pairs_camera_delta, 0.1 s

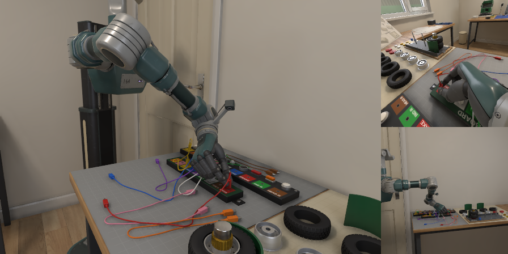R 89 132 593, 50 82 -30, -60 7 -80, 0, tips 17 39 124, 16 57 126, 6 45 63, -10 43 56, -22 42 51. Base. Camera 293, 3 -98 -21

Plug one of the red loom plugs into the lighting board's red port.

position x=-1 y=+9 z=+4 rotation rx=+0.6 ry=-0.3 rz=+0.5 thumb thumb_x=+2 thumb_y=+30 thumb_z=-15 index index_x=+6 index_y=-32 index_z=-17 ring ring_x=+0 ring_y=+0 ring_z=+0 little little_x=+1 little_y=+0 little_z=+0
